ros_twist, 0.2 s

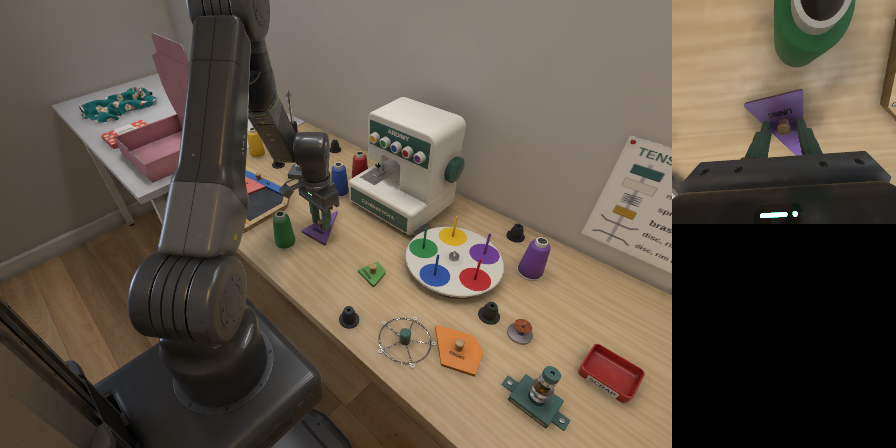R 478 237 29, 0 0 -100, 5 100 0, 36. Base. Camera -7 -390 709, 49 57 -66, 73 -68 -5

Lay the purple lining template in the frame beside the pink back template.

twist: {linear: {x: 0.000, y: 0.000, z: 0.000}, angular: {x: 0.00, y: 0.00, z: 0.00}}
gripper: {position: 0.000}
cmd_vel: {linear: {x: 0.000, y: 0.000}, angular: {z: 0.00}}
